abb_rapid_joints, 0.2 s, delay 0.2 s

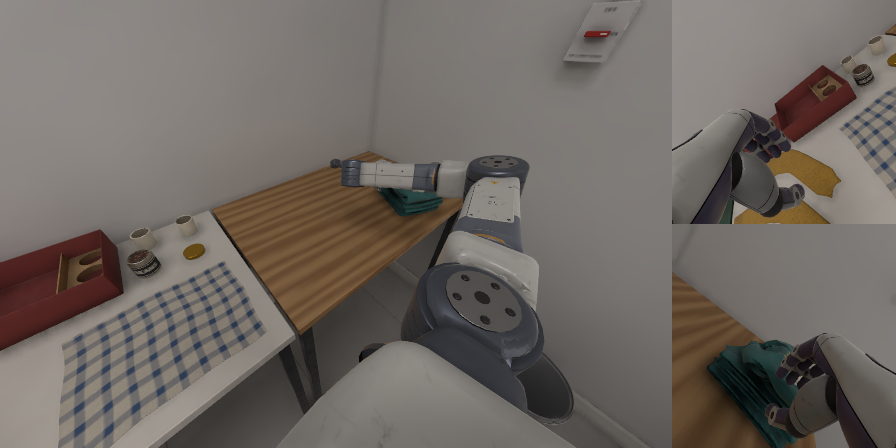R joints 90 89 -102 97 24 -99 107, 404 -729 122, -6 -51 -86, -10 -85 51, 32, tips 15 24 124, 21 70 125, 4 70 125, -13 71 121, -28 72 110. L joints 86 77 -58 131 73 -72 43, 485 265 267, 25 -6 -97, -94 22 -26, 41, tips 15 -18 124, 21 -75 126, 4 -75 125, -12 -75 121, -28 -77 109. Torso joints 625. Base. Head -52 40. Camera 102 -67 526, 47 -60 -64, -79 -62 0
T_ROB_R: MoveAbsJ [90.4,88.7,-102.2,96.8,23.6,-98.6,106.7], vmax, fine, tool0;
T_ROB_R: g_MoveTo 31.6;
T_ROB_R: Set_thumb [15.1,23.7,124.3];
T_ROB_R: Set_index [21.0,70.2,125.4];
T_ROB_R: Set_middle [4.0,70.3,125.1];
T_ROB_R: Set_ring [-12.7,70.6,121.3];
T_ROB_R: Set_little [-27.9,72.1,109.5];
T_ROB_L: MoveAbsJ [85.5,77.0,-58.4,131.0,72.9,-72.0,42.7], vmax, fine, tool0;
T_ROB_L: g_MoveTo 41.4;
T_ROB_L: Set_thumb [15.3,-18.5,124.5];
T_ROB_L: Set_index [20.8,-74.8,125.5];
T_ROB_L: Set_middle [4.0,-75.0,125.2];
T_ROB_L: Set_ring [-12.5,-75.3,121.4];
T_ROB_L: Set_little [-27.9,-77.3,109.5];
Set_torso [625.2];
Set_base [0.0,0.0,0.0];
Set_head [-52.0,40.0];

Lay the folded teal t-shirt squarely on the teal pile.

T_ROB_R: MoveAbsJ [87.0,87.2,-104.3,97.5,21.3,-100.7,112.7], vmax, fine, tool0;
T_ROB_R: g_MoveTo 31.2;
T_ROB_R: Set_thumb [15.2,23.1,124.4];
T_ROB_R: Set_index [21.0,70.2,125.3];
T_ROB_R: Set_middle [4.0,70.2,125.0];
T_ROB_R: Set_little [-27.8,72.0,109.5];
T_ROB_L: MoveAbsJ [85.5,77.0,-58.4,131.0,72.9,-71.9,42.7], vmax, fine, tool0;
T_ROB_L: g_MoveTo 41.8;
T_ROB_L: Set_thumb [15.5,-18.1,124.5];
T_ROB_L: Set_little [-27.8,-77.5,109.4];
